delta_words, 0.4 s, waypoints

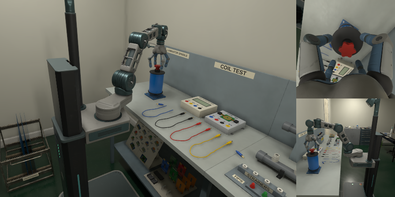R 107 384 1492, 0 100 0, 94 0 33, 105, tips 0 -62 158, 67 0 157, 0 62 157, -62 0 158. Base. Camera 649, 3 41 91, 100 -7 0

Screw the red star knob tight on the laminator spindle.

R left 4 away 7 tipaway 0 open 1t500500500i496500500m500500500r499500500 B500500500
